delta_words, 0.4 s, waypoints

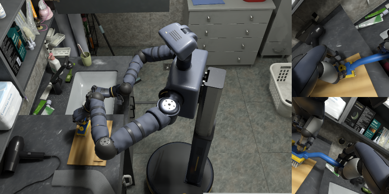R -357 1228 989, -64 76 -14, -77 -64 6, 10, tips 16 34 125, 21 60 126, 4 59 125, -13 58 122, -28 56 110. L -383 1234 870, 0 100 0, 100 0 9, 14, tips 15 -32 124, 23 -60 125, 6 -62 125, -10 -43 57, -22 -42 51. Base. Camera 2323, -3 77 64, 100 3 0

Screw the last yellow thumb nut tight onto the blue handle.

R right 1 close 10t501521492i499488496m500496498r501497499l500500500 L right 0 cw 39 close 14t500490498i500501500m500506498r500500500l500500500
